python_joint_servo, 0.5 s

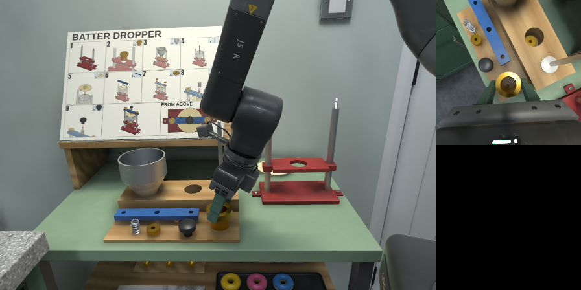R joints 26 50 103 49 12 -72, 457 -205 54, 36 -1 -93, -2 -100 0, 54. Torso joints 516. Camera 246 261 392, 38 -85 -36, -92 -40 -4
arm.servo_j([0.458, 0.878, 1.796, 0.862, 0.203, -1.265])
arm.gripper.move(0.054)
torso.move(0.516)

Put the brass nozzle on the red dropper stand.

arm.servo_j([0.439, 0.803, 1.830, 0.690, 0.215, -1.040])
arm.gripper.move(0.044)
